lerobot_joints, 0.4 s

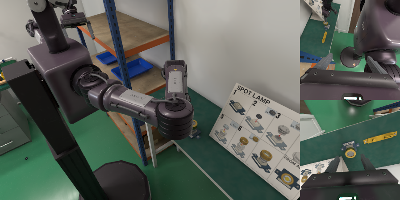R joints 92 76 -96 126 -79 -15 155, 412 -310 950, 23 -5 -97, 28 96 1, 67. L joints 4 97 65 138 -84 82 -97, 197 178 1283, -13 -59 -80, -99 6 12, 110. Torso joints 747. Base. Camera -88 -788 1621, 43 65 -63, 78 -62 -11
{"right_j1.pos": 91.6, "right_j2.pos": 76.3, "right_j3.pos": -96.3, "right_j4.pos": 126.3, "right_j5.pos": -79.5, "right_j6.pos": -14.8, "right_j7.pos": 154.9, "right_grip.pos": 61, "left_j1.pos": 4.4, "left_j2.pos": 96.8, "left_j3.pos": 65.1, "left_j4.pos": 137.5, "left_j5.pos": -84.3, "left_j6.pos": 82.4, "left_j7.pos": -97.3, "left_grip.pos": 100, "t1.pos": 747.4, "forward.pos": 0.0, "left.pos": 0.0, "turn_left.pos": 0.0}

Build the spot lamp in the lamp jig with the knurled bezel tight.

{"right_j1.pos": 92.4, "right_j2.pos": 81.5, "right_j3.pos": -94.9, "right_j4.pos": 137.4, "right_j5.pos": -80.0, "right_j6.pos": -22.4, "right_j7.pos": 160.1, "right_grip.pos": 61, "left_j1.pos": 4.1, "left_j2.pos": 97.0, "left_j3.pos": 64.8, "left_j4.pos": 137.3, "left_j5.pos": -84.1, "left_j6.pos": 82.1, "left_j7.pos": -97.5, "left_grip.pos": 100, "t1.pos": 747.4, "forward.pos": 0.0, "left.pos": 0.0, "turn_left.pos": 0.0}
